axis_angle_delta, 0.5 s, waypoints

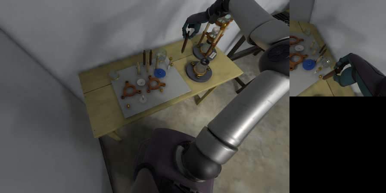R 660 168 297, 1 5 -100, 24 97 5, 9, tips 15 34 124, 24 61 125, 6 56 124, -10 43 56, -22 41 51. Camera 2 176 749, 42 16 -89, 36 -93 0

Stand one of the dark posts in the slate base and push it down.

position: 4.3 -13.3 -1.7; rotation: -0.05 -0.02 -1.00 6.5; gripper: 0.0; thumb: 0.2 1.0 -0.3; index: -0.1 -0.8 -0.3; middle: 0.0 -0.1 0.0; ring: 0.0 0.0 0.0; little: 0.0 0.0 0.0
